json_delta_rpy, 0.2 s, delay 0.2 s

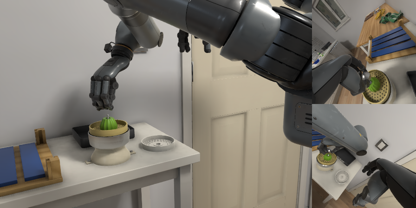R 430 86 314, 0 0 -100, 100 0 0, 76, tips 17 0 124, 28 92 125, 6 93 125, -13 40 66. L 560 308 164, 0 0 -100, 38 -92 0, 15, tips 20 -33 122, 26 -69 125, 6 -60 121, -14 -64 121. Base. Camera -193 646 344, 81 -54 -22, -57 -82 -4

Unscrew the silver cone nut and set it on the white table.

{"right": {"position": {"x": 1.5, "y": 1.8, "z": -1.0}, "grip": 0.61, "thumb": {"thumb_x": 0.0, "thumb_y": 0.4, "thumb_z": 0.7}, "index": {"index_x": -0.4, "index_y": -4.3, "index_z": -0.1}, "middle": {"middle_x": 0.0, "middle_y": -3.0, "middle_z": 0.0}}, "left": {"position": {"x": 11.7, "y": 19.6, "z": -0.2}, "rotation": {"roll": -0.1, "pitch": -0.4, "yaw": -16.0}, "grip": 0.00}}
